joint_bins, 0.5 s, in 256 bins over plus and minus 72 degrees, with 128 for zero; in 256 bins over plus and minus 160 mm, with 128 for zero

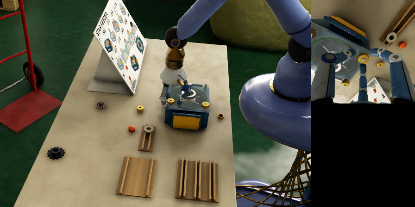R joints -28 32 -10 114 10 35 0, 459 140 97, 0 0 -100, 98 20 0, 41, tips 0 -29 147, 25 14 146, -25 14 146. Torso joints 589. Base. Camera 187 1270 980, 22 -76 -61, -95 -31 4

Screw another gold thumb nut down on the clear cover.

153 128 158 128 100 128 37 74 128 128 128 128 128 128 128 128 128 128 128 128 128
